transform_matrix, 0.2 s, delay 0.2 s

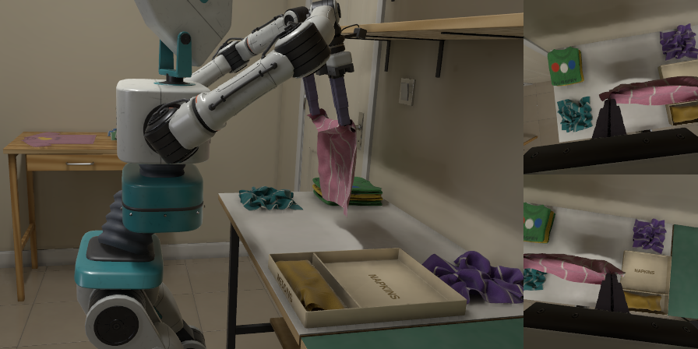R 479 -91 348, 26 -1 -96, -1 -100 0, 2. L 479 134 344, 26 -1 -97, -1 -100 0, 2. Base. Camera -30 -1318 513, 23 94 -23, 97 -23 5
right matrix: 0.964 -0.013 0.264 0.479 -0.012 -1.000 -0.006 -0.091 0.264 0.003 -0.964 0.348; gripper: 0.002
left matrix: 0.965 -0.010 0.261 0.479 -0.009 -1.000 -0.005 0.134 0.261 0.003 -0.965 0.344; gripper: 0.002
base: 0.000 0.000 0.000

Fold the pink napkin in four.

right matrix: 0.965 -0.014 0.261 0.453 -0.012 -1.000 -0.006 -0.086 0.261 0.003 -0.965 0.372; gripper: 0.000
left matrix: 0.967 -0.009 0.255 0.453 -0.008 -1.000 -0.004 0.139 0.255 0.002 -0.967 0.367; gripper: 0.000
